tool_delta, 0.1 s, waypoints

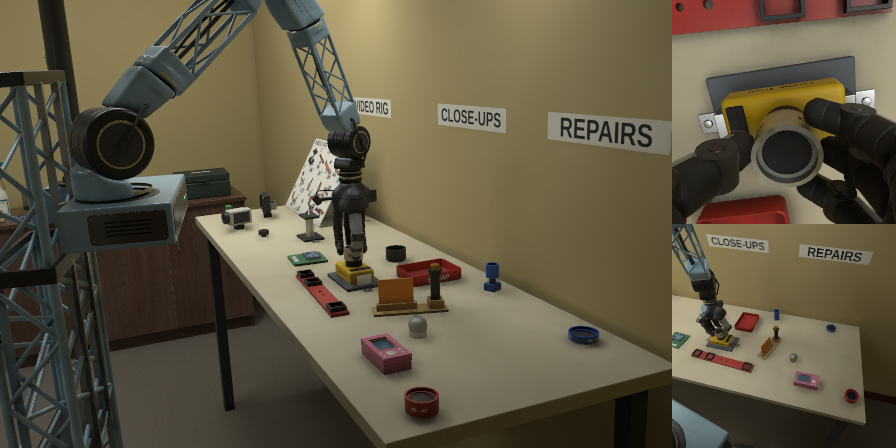R 19 474 1694, -1 100 0, -16 0 99, 44, tips 0 -32 176, 30 22 176, 0 35 178, -30 21 176. Base. Camera 564, -1 23 97, 100 6 0

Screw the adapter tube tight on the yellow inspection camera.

R501502500500500594485t500515496i500500500m500486497r500500500 B500500500
